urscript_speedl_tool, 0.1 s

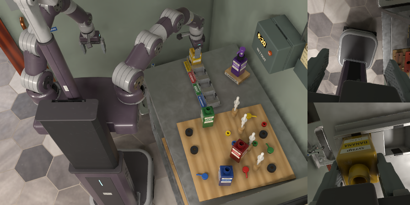R 123 1388 1218, 0 100 0, 25 0 -97, 56. L -409 1268 1157, 0 100 0, 100 0 -3, 94. Base. Camera 1511, -7 84 54, 100 8 0

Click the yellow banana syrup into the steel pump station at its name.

speedl(in_tool([0.000, -0.002, -0.020, 0.00, 0.00, 0.00]), a=5) # right
rq_move(133) # right
speedl(in_tool([0.000, 0.000, 0.000, 0.00, 0.00, 0.00]), a=5) # left
rq_move(0) # left
set_base([0.000, 0.000, 0.00])
